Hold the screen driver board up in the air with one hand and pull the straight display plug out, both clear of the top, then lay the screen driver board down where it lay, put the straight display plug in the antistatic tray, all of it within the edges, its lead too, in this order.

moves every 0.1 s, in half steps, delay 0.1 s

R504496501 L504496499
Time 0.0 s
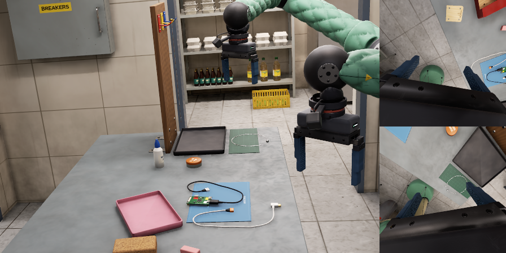C518 R534590637500600500429500570110e594526749 L560603466500600500429500570110e685566446

hold
R502498502
R500502502e479518495
R497504505498498500500e478528499 L502498502
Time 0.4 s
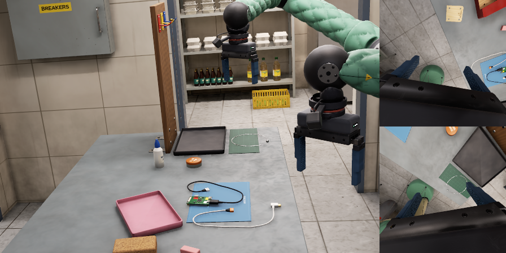C518 R534590637500600500429500570110e594526749 L560603466500600500429500570110e685566446

R495506505e478532501
R493506507498498498500e476536502
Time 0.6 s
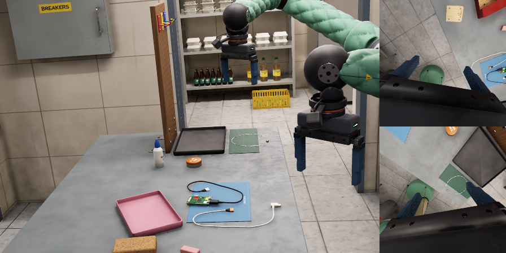C518 R533591637500600499429501570110e594529750 L560603466500600500429500570110e685566447

R493510507498498498500e474544502
R491512505496496499500e472552504 L504496499
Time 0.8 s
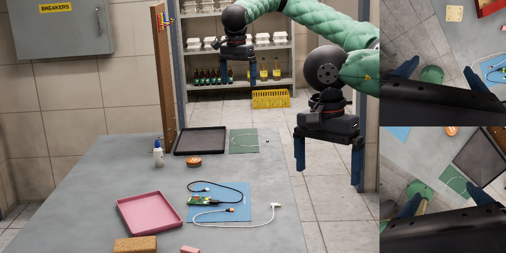C518 R532592638501600499428502569110e593532750 L560604467500600500429500570110e685566447

R488516504496496499500e468558503
R486518502498496498500e464562499
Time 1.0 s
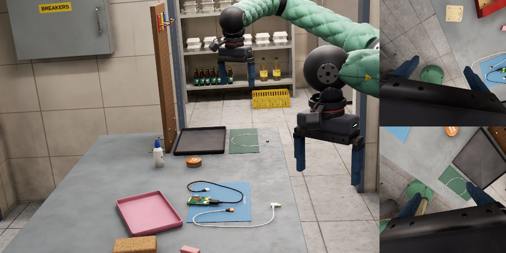C518 R531594639502600497427503568110e592536752 L560604467500600500429500570110e685566447

R486522500498494498500e461568498
R487524496496492499500e461572496
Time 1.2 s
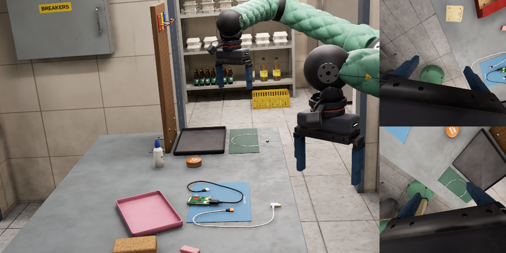C518 R529597639503600496426505567110e589541752 L560603467500600500429500570110e685566446

R485524492496492499500e458574492
R484524488498492498500e456572486
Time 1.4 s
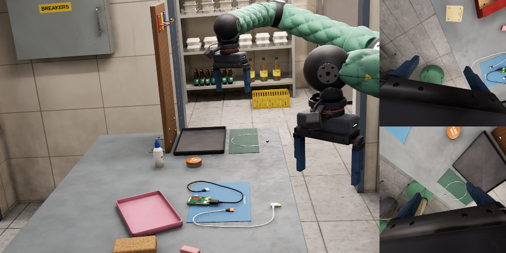C518 R527600639504600494424507565110e587548753 L560603466500600500429500570110e685566447

R485526482498490498500e450576479
R486526476498488498500e450576477
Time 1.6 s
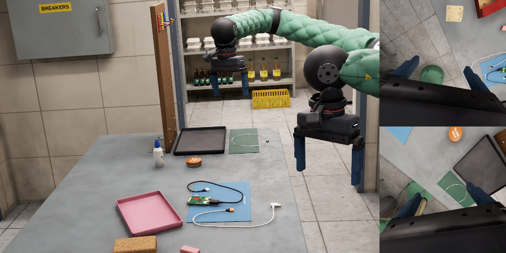C518 R525603637505600493422508563110e584555752 L560603467500600500429500570110e685566446

R486524472498488500500e449572471
R485522468498488500500e448568465
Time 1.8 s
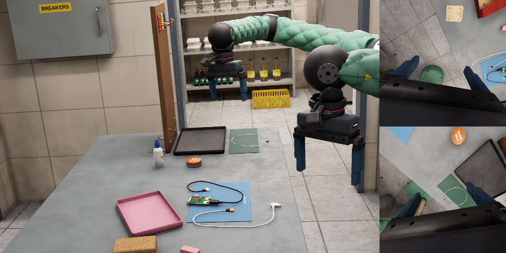C518 R523606635506600492420509559110e579562751 L560603466500600500429500570110e685566446

R487520464500486500500e448564461
R490518459500486500500e445560454
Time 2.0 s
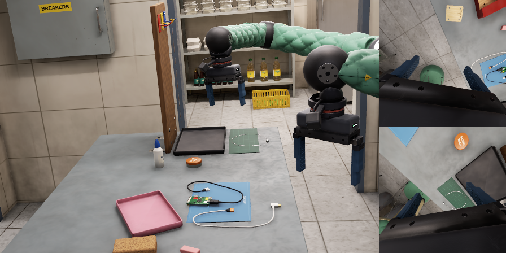C518 R521609631506599492417510555110e575568748 L560603467500600500429500570110e685566446

R489514455500486502500e446556451
R489510453501484504500
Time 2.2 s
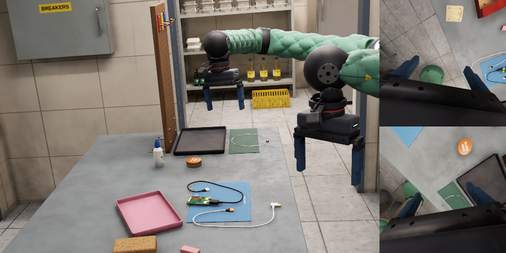C518 R519611627507599492414510550110e570574744 L560604466500600500429500570110e685566446

R491508453503484504500
R493504453502486502500e449538445
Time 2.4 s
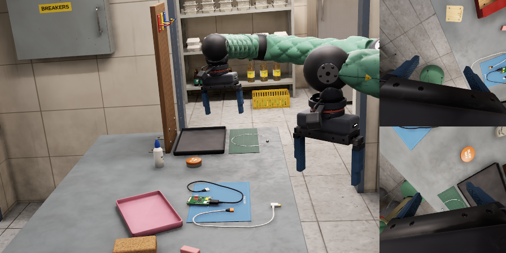C518 R518613621506600493411509545110e566578739 L560604466500600500429500570110e685566446

R493502453503486504500e455528444 Le485502510
R495498454503486506500e460520447
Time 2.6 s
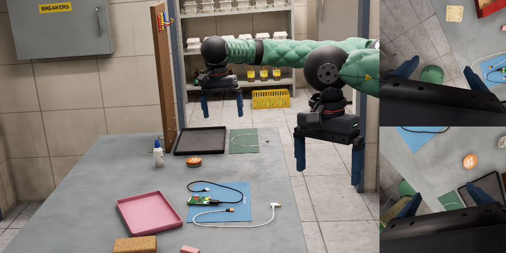C518 R517614616506600494409508540110e561582734 L560603466500600500429500570110e685566446

R494492448503486506500e452518438
R497490454503488504500e462514445
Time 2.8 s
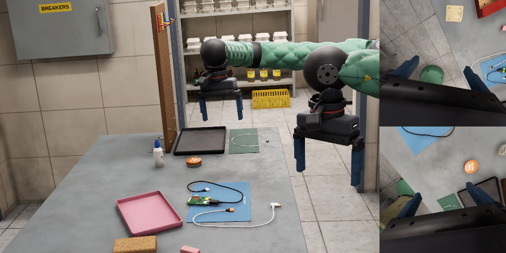C518 R516615611505600495407506535110e558584730 L560604467500600500429500570110e685565446

R498494462503490504500e467512452
R499494466503490504500e472508458
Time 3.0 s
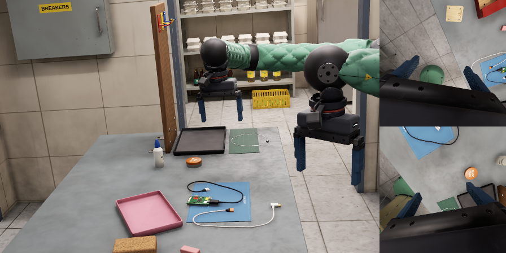C518 R515614606504600497405505531110e554585725 L560604466500600500429500570110e685565446

R500490472503492506500e473506457
R501490478503494504500e479506465
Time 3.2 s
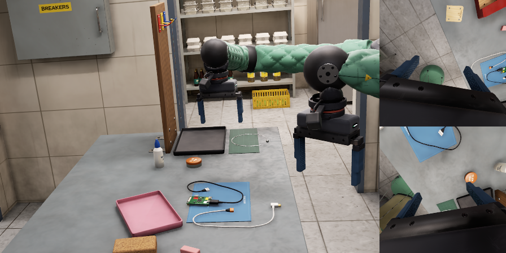C518 R515614602503600498404503527110e551585721 L560604466500600500429500570110e685565446

R501492480502494502500e481506470
R502494486500496502500e484502472
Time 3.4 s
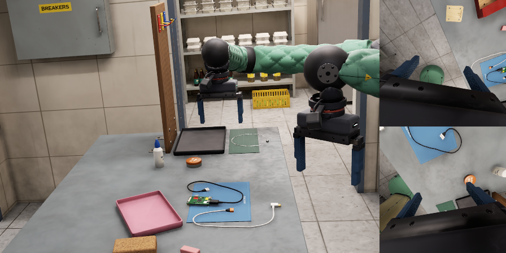C518 R514613599501600499403501525110e550585718 L560603466500600500429500570110e685565446

R503494492500498502500
hold
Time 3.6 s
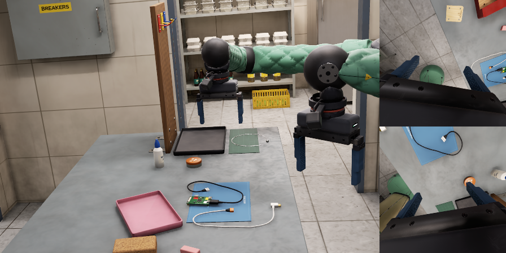C518 R514613598501600500403501523110e549585716 L560603466500600500429500570110e685565446

hold
hold
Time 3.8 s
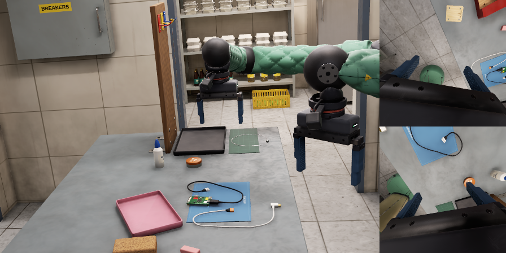C518 R514612597500600500403500523110e548585716 L560603466500600500429500570110e685565446

hold
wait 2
R504494499
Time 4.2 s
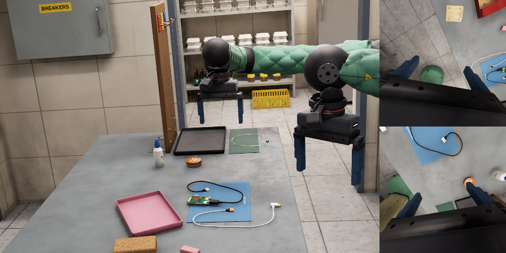C518 R514612597500600500403500523110e548585716 L560603466500600500429500570110e685565446

R506494499
R506494499
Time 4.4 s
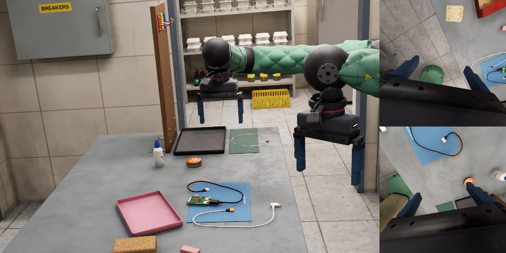C518 R514612597500600500403500523110e548585716 L560603466500600500429500570110e685565446

hold
hold
hold
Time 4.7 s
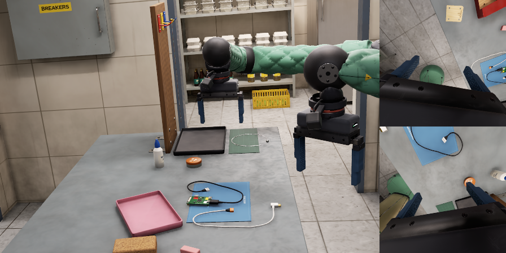C518 R515612597500600500403500523110e548585716 L560603467500600500429500570110e685565446

R502496500500498500500 L497500508500504502500
R500496498500496498495 L487504520501508504496
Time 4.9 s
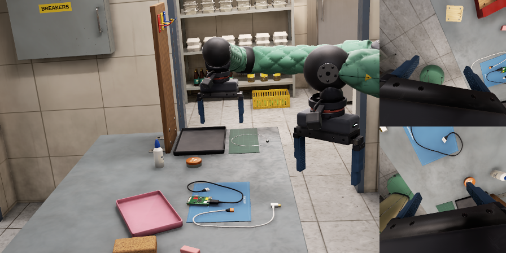C518 R514612597500600500403500523110e548585716 L560603467500600500429500570110e685565446

R493494495501494496500 L472512541501514506500
R489494494501490494489 L458518559501520508492
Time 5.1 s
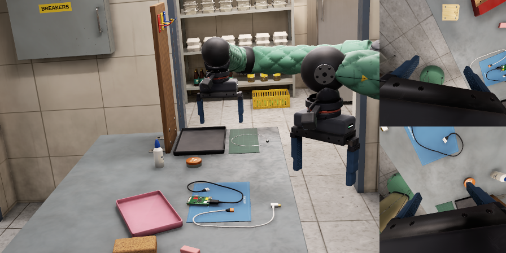C518 R514612597502600500402502521105e548585715 L558605470498600500432499573106e684566447

R486494490499486492500 L449524568501524508500
R482494488499484492491 L445526577501528510496e439524539
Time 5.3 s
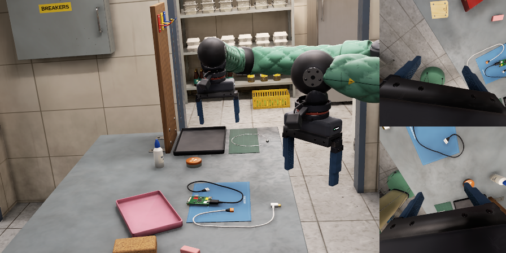C518 R512612596504600500401504516099e547586714 L552607477496600501439496579102e679568449

R480492485499480490500 L443526577499530510500e438522544
R477490483498478486491 L443524577500528512496e438524546
